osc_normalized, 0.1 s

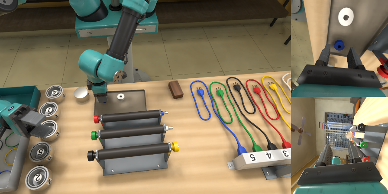R 822 -244 211, 43 90 11, 26 0 -97, 44. L 610 -91 49, 0 0 -100, 100 1 0, 49. Camera 1096 18 714, -56 9 -83, 14 99 2

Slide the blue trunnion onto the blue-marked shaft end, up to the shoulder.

[0.000, 0.000, 0.000, 0.000, 0.000, 0.000, 0.07, 0.000, 0.000, -0.031, 0.000, 0.000, 0.000, 0.13]
